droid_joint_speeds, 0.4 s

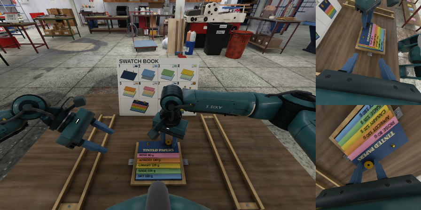R joints 82 24 -88 107 -98 91 -71, 392 -41 65, 0 -1 -100, 43 90 -1, 33. L joints 33 68 -33 124 -72 70 -48, 357 172 127, 1 -70 -71, -100 0 -1, 62. Torso joints 399. Base. Head 0 39. Camera 115 0 478, 77 0 -64, 0 -100 0

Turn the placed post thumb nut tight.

[0.07, 0.00, -0.08, 0.00, 0.04, -0.06, -2.07, 0.70, 0.00, 0.00, 0.00, 0.00, 0.00, 0.00, 0.00, 0.44, 0.000, 0.000, 0.000, 0.000, 0.00, 0.00]
